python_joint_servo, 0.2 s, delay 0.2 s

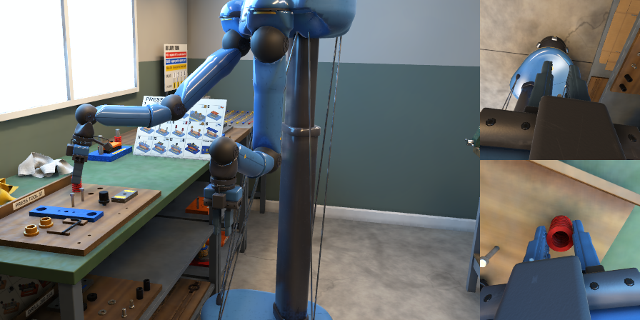R joints -20 44 52 -3 -84 17, 688 -8 914, 21 2 -98, 6 -100 0, 32. L joints 51 -7 120 0 -113 9, 269 450 878, 0 1 -100, 87 -50 0, 21. Torso joints 712. Base. Camera 516 1606 1376, -24 -94 -24, -97 24 2
right.servo_j([-0.348, 0.761, 0.907, -0.058, -1.461, 0.289])
right.gripper.move(0.032)
left.servo_j([0.893, -0.121, 2.095, 0.000, -1.968, 0.154])
left.gripper.move(0.021)
torso.move(0.712)
base.move(0.000, 0.000, 0.000)

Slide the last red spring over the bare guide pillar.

right.servo_j([-0.324, 0.741, 1.051, -0.052, -1.583, 0.258])
right.gripper.move(0.000)
left.servo_j([0.893, -0.122, 2.097, 0.000, -1.968, 0.154])
